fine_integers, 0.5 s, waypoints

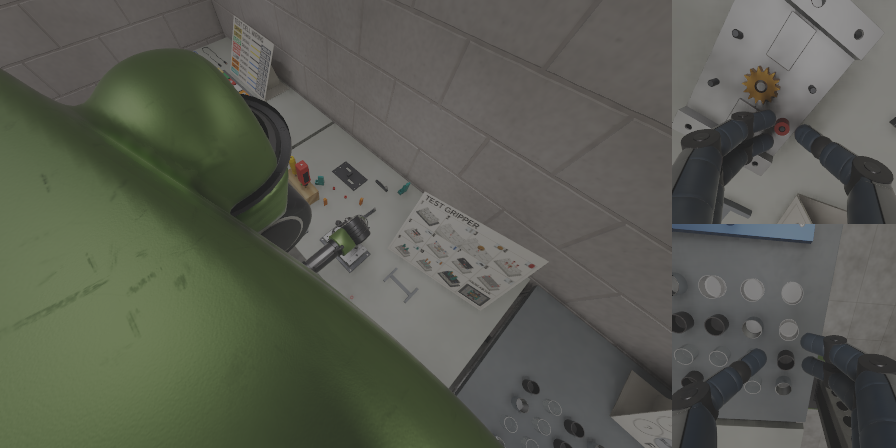R 250 -690 183, 0 0 -100, -99 -17 0, 30, tips 0 -24 146, 12 23 146, -12 23 146. L 359 250 63, -3 -2 -100, 87 50 -4, 17, tips 0 18 145, 12 -15 147, -12 -16 147. Base. Camera 72 44 930, 29 33 -90, 75 -66 0
25005,-69007,18332,24000,-20254,-74,2973,0,-2407,14572,1151,2276,14641,-1152,2276,14641,35887,25044,6283,-15641,-26997,467,1675,0,1816,14506,1151,-1547,14671,-1151,-1590,14658,0,0,0

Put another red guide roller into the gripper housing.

24979,-68994,18347,24001,-20254,-69,3011,0,-2450,14589,1152,2311,14693,-1152,2311,14693,29292,18546,8783,-15641,-26991,476,2100,0,1969,14505,1151,-1738,14672,-1151,-1781,14659,80,49,3
